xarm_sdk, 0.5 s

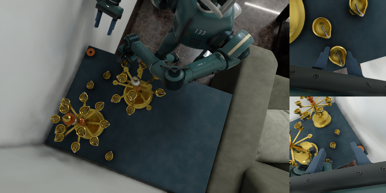R 408 -270 283, 73 19 -65, 25 -97 -1, 63. L 406 -158 31, 34 0 -94, 1 -100 0, 39. Base. Camera 596 225 1120, -13 -15 -98, -74 68 0
right.set_servo_cartesian([407.5, -269.9, 282.9, -179.5, -49.1, 14.1])
right.set_gripper_position(483)
left.set_servo_cartesian([405.6, -157.8, 31.4, 179.8, -20.1, 0.5])
left.set_gripper_position(303)
base.move(0.0, 0.0, 0.0)

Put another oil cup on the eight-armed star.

right.set_servo_cartesian([446.4, -346.3, 178.3, -179.8, -49.9, 8.2])
left.set_servo_cartesian([405.3, -150.7, 135.3, 180.0, -20.0, -16.0])
left.set_gripper_position(226)
base.move(-0.2, -0.1, 0.0)
